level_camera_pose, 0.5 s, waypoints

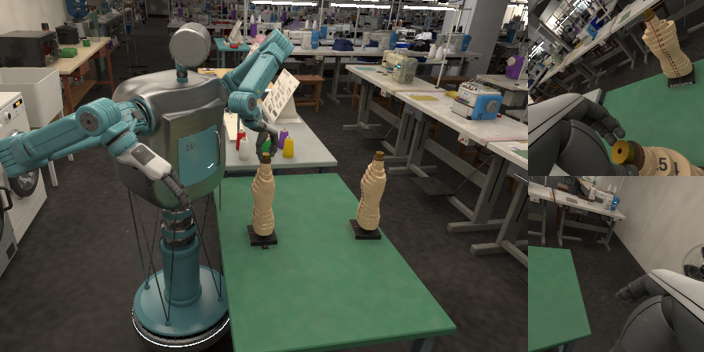R -202 444 751, 17 95 26, 82 0 -57, 96, tips 15 -11 123, 21 103 125, 4 104 125. L 29 521 1174, 0 100 0, -66 0 -75, 37, tips 15 -21 124, 23 -73 126, 7 -72 125. Base. Camera 866, 2 46 89, 100 -4 0
R449611438517595526582500443096t500500500i500500500m500500500 L507630543500600500434500425037t500500500i500500500m500500500 B500500500

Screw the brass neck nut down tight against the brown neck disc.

Rt500499500i500501500 L507630543500600500493500400022t500495500i500510500m500509500
